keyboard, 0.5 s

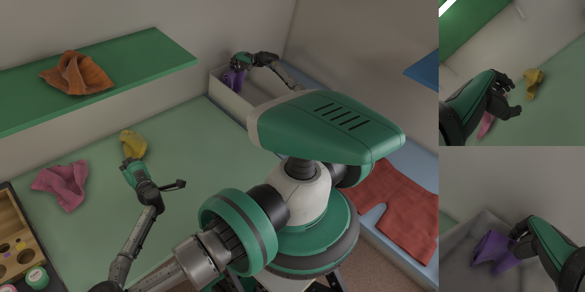R 153 878 1338, -26 93 26, -65 -36 66, 6, tips 12 41 122, 21 60 125, 4 63 126, -13 57 122, -28 58 109. L -203 915 713, -28 82 50, 43 57 -70, 44, tips 15 -17 124, 21 -76 126, 4 -76 126, -13 -76 122, -28 -78 109. Base. Camera 1015, 6 72 69, 100 -9 0

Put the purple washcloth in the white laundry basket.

R> d13 f21 s15 i1 q1 j2 x6
